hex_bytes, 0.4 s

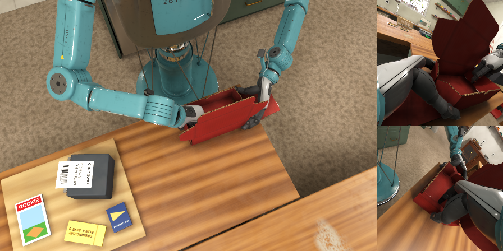R -5 895 353, -10 99 -4, 93 11 35, 18, tips 15 24 125, 14 72 125, 6 43 75. L 153 908 413, -87 37 -32, -33 3 94, 96, tips 16 24 116, 22 -117 119, 5 -109 125. Base. Camera 930, -1 93 37, 100 1 0

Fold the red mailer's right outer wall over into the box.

80E7B37E77707FF7FFFFF80D8A67CF8277387D08018007E2800800800800800800000800800800800800800800800800800800800
